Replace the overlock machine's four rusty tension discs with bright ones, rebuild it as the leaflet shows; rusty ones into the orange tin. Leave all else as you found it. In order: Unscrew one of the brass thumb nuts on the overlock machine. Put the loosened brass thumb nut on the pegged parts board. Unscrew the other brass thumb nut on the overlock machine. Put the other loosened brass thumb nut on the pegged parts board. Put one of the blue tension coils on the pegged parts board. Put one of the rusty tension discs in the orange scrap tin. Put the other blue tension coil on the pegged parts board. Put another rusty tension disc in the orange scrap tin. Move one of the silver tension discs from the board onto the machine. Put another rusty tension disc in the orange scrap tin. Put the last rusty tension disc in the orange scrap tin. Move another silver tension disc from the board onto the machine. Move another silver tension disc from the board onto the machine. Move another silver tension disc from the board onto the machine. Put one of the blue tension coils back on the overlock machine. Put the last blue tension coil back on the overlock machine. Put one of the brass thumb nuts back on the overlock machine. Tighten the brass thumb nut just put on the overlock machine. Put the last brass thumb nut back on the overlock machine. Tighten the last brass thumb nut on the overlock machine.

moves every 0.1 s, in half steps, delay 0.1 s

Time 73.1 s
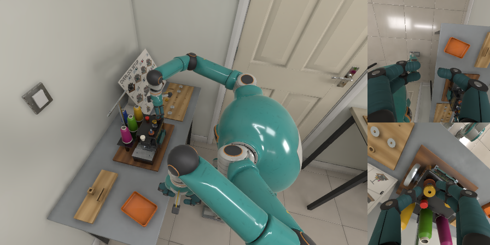C549 R471681425500600500531500405028t500477646i512522646m488522647e513636485 L503650302500600500402500522030t500524629i512477631m488477631e562613261

R503500499499608502500
R503500499500608500500e502490501
R503500499498610499500
R501500498500610500500
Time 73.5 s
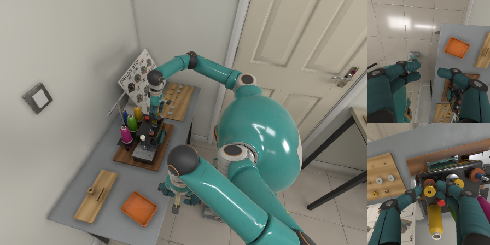C549 R471681425501600500444501417028t500477646i512522646m488522647e514634485 L503651302500600500402500522030t500524629i512477631m488477631e562614261

R501498498499610502500e501488498
R501500498499608502500
R500500500500608500500
R501502498500610500500e501490498
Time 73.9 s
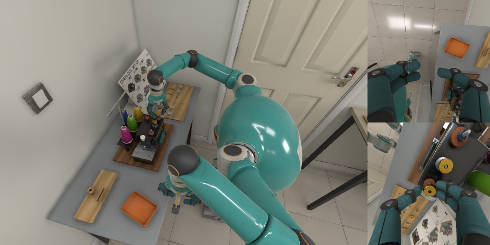C549 R471681424500600500401500485028t500477646i512522646m488522647e514632485 L503650302500600500402500522030t500524629i512477631m488477631e562613261

R499500497500610500500
R498498499499610502500
R498500499499610502500e501488498
R498500499500608500500
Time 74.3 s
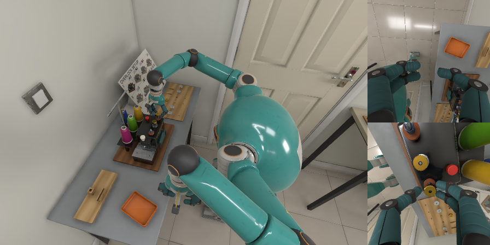C549 R471681424500600500422500563028t500477646i512522646m488522647e514630485 L503650302500600500402500522030t500524629i512477631m488477631e562613261

R498500499500608500500
R498500499499608502500e502486501
R498500499499610502500
R498500499500602500500
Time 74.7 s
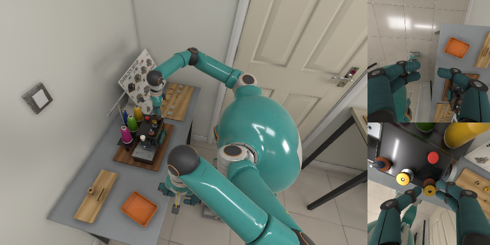C549 R471681424500600500493500600028t500477646i512522646m488522647e515627484 L503650302500600500402500522030t500524629i512477631m488477631e563613261

R498500499500564500500
R500498500500522500500
hold
R500500500500500500500
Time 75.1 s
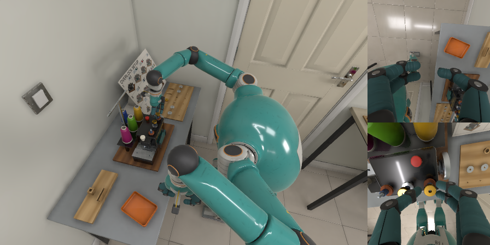C549 R471681424500600500531500595028t500477646i512522646m488522647e515627484 L503650302500600500402500522030t500524629i512477631m488477631e562613261

hold
Rt500505500i500496500m500495500
R500502500i500495500
R499502502500498500500t500505500i500495500m500495500
R499502502500492500500t500505500i500495500m500495500
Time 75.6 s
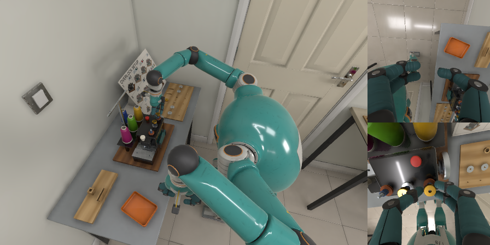C549 R471681424500600500531500595019t500482646i512518647m488518647e514627484 L503650302500600500402500522030t500524629i512477631m488477631e562613261

R500500500500482500500t500501500i500495500m500499500e502498501
R500500500500446500500t500502499i500499499m500499499
R500502500500410500500t500508497i500495498m500494498
R503502499500392500500t500514494i500491496m500490496e497508501
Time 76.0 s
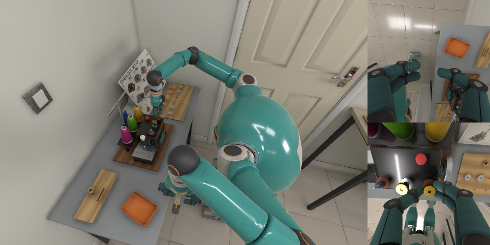C549 R471681424500600500493500600017t500482646i512517646m488517647e514628484 L503650302500600500402500522030t500524629i512477631m488477631e562613261

R502500501500390500500t500517492i500488495m500487495
R502500501501390498500t500516493i500488496
R501500503501390498500
R501500503500390500500e499508502
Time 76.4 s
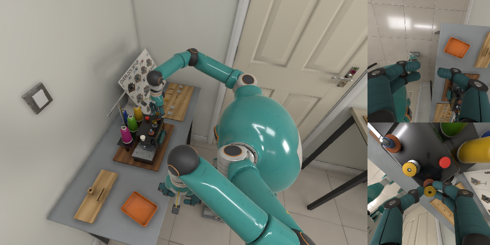C549 R471682424501600500421500561015t500484645i512515646m488516646e514630484 L503650302500600500402500522030t500524629i512477631m488477631e562613261

R501500503500390500500
R501500503500390500500
R498500504500390500500
R498500504501390498500e498506499
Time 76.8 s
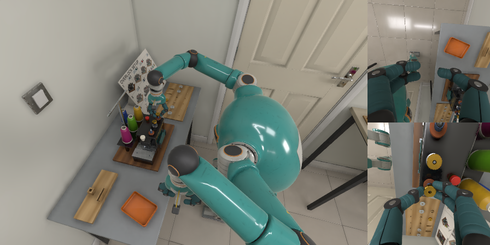C549 R471682424500600500401500483014t500484645i512515646m488516646e514633485 L503650302500600500402500522030t500524629i512477631m488477631e562613261

R498500504501390498500
R498500504500390500500
R496500503500390500500
R497500501500390500500e497502496
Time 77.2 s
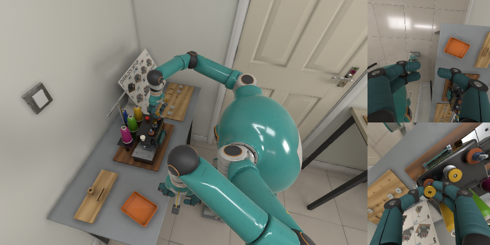C549 R471681425500600500446500416015t500484645i512516646m488516646e514635485 L503650302500600500402500522030t500524629i512477631m488477631e562613261

R497500501500390500500
R496498500500390500500
R496500500500390500500
R496500498502390501500e497504496
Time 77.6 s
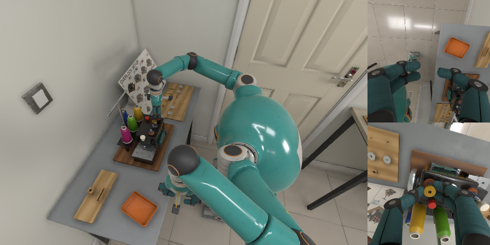C549 R471681425500600499526499403014t500484645i512516646m488516646e513636485 L503650302500600500402500522030t500524629i512477631m488477631e562613261

R496498498502390501500
R496498498500390500500
R497500496500388500500e496502494
R497500496500390500500
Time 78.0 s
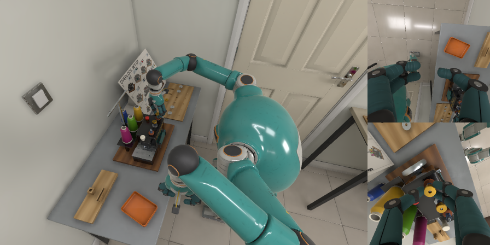C549 R470681425500600500589500454014t500484645i512516646m488516646e513637484 L503650302500600500402500522030t500524629i512477631m488477631e562613261

R499500497500390500500
R500500496500390500500
R500498496502390501500e496500494
R500498496500390500500
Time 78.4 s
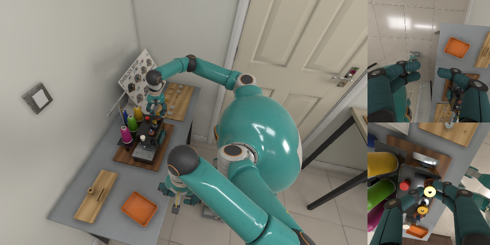C549 R470681424501600500597499524014t500484645i512516646m488516646e512639484 L503650302500600500402500522030t500524629i512477631m488477631e562613261

R502500496500396500500
R501500498500436500500
R501500498500476500500
Rt500513495i500490496m500489496
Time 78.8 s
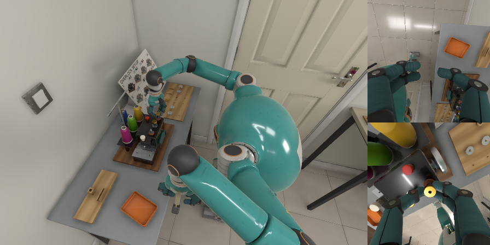C549 R470681424500600500567500574014t500484645i512516646m488516646e512639483 L503650302500600500402500522030t500524629i512477631m488477631e562613261

Rt500510496i500492497m500491497
Rt500508497i500494498m500493498
Rt500503499i500498499m500497499
R500500500500504500500t500499500i500501500m500501500
R500500500500514500500t500498500i500502500m500502500
R500500500500528500500t500497500i500503500m500503500
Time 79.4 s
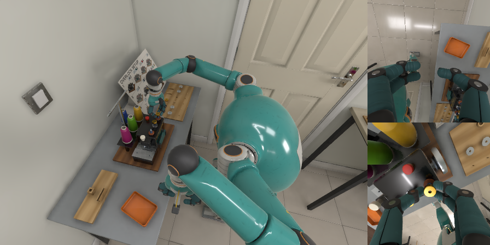C549 R470681424500600500568500573018t500482645i512517646m488518647e512639483 L503650302500600500402500522030t500524629i512477631m488477631e562613261

R500500500500560500500t500496500i500503500m500504500e503492504
R499500502500592500500t500497500
R498500504500606500500i500502500
R499500502500608500500t500499500
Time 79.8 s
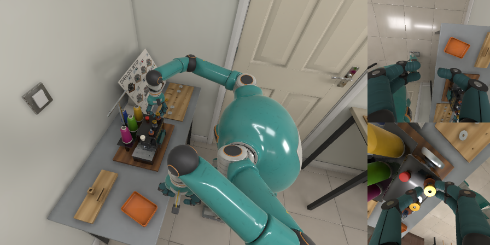C549 R470681424501600500596499529025t500479645i512520647m488521647e512638484 L503650302500600500402500522030t500524629i512477631m488477631e562613261

R499500502500608500500t500499500e503492504
R499500502500608500500t500499500
R501498503500608500500
R501498503502608501500e505490504
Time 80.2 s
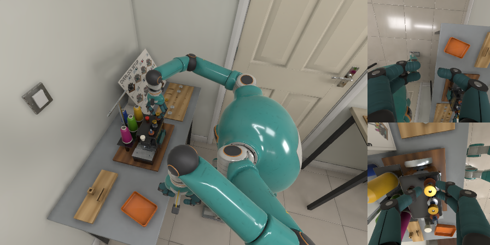C549 R470681424501600500592499460027t500478645i512521647m488522647e513637484 L503650302500600500402500522030t500524629i512477631m488477631e562614261

R502500501502610501500
R502500501499608502500
R502502501499608502500
R502500501500608500500e502490501
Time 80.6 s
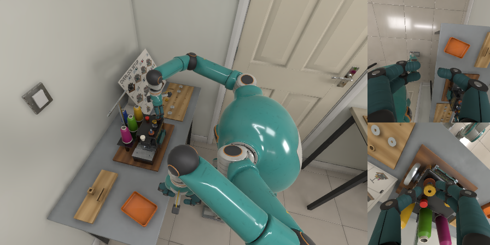C549 R470681425500600500524500403027t500477645i512521647m488522647e513636485 L503650302500600500402500522030t500524629i512477631m488477631e562613261

R503500499500610500500
R503500499500610500500
R503500499498608499500e502490501
R501500498499608502500
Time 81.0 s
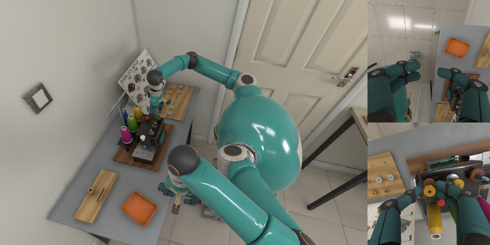C549 R471681425501600500445501417027t500477645i512521647m488522647e514634485 L503650302500600500402500522030t500524629i512477631m488477631e562613261

R500500500499608502500
R501500498500600500500
R500500500500564500500
hold
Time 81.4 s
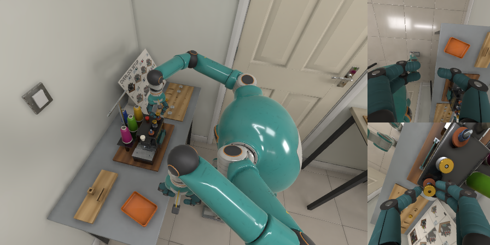C549 R471681424500600500404500471027t500477645i512521647m488522647e514633485 L503650302500600500402500522030t500524629i512477631m488477631e562614261

hold
hold
Rt500505500i500495500m500495500
R503500499500498500500
R503500499500492500500t500505500i500495500m500495500e502494501
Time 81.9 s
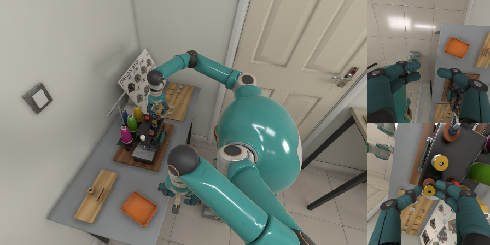C549 R471681424500600500402500481023t500480645i512519647m488520647e514633485 L503650302500600500402500522030t500524629i512477631m488477631e562614261

R500500500500482500500t500505500i500495500m500495500e502494501
R500500500500446500500t500501500i500499500m500499500
R499500502501410498500t500506498i500495498m500495498
R499500502501394498500t500512495i500491496m500491496
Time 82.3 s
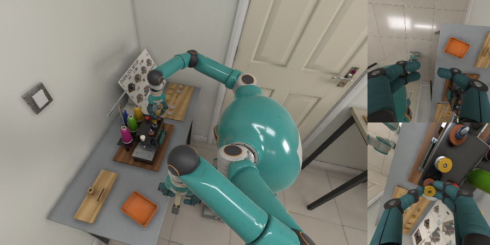C549 R471681424500600500408500461018t500482646i512517647m488517647e514633485 L503651302500600500402500522030t500524629i512477631m488477631e562613261

R499500502500390500500t500516493i500487495m500488495e498506499
R499500502500390500500
R497498501500390500500m500488496
R498498499500390500500i500488496
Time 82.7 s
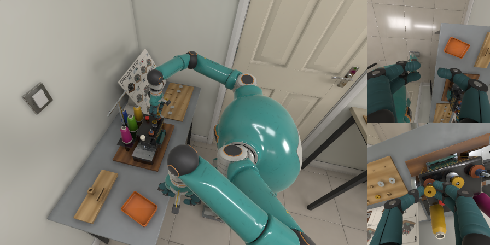C549 R471681425500600500465500406015t500484645i512516646m488516646e514635485 L503650302500600500402500522030t500524629i512477631m488477631e562613261

R498498499500390500500e497502496
R498498499500390500500
R498498499500390500500
R499498497500390500500
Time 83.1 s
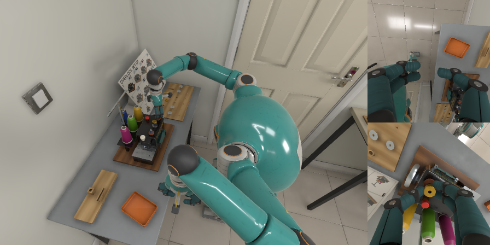C549 R471681425500600500554499416015t500484645i512516646m488516646e513637485 L503650302500600500402500522030t500524629i512477631m488477631e562613261

R499498497502388501500e496500494
R499496497502390501500
R500496496501390498500
R500494496501390498500
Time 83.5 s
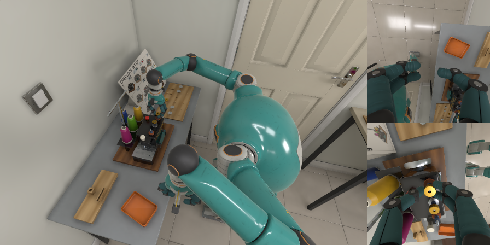C549 R470681425500600500596500473015t500484645i512516646m488516646e513637484 L503650302500600500402500522030t500524629i512477631m488477631e562613261

R501498498500390500500
R501498498500390500500e500500500
R501498498500398500500
R501498498500436500500
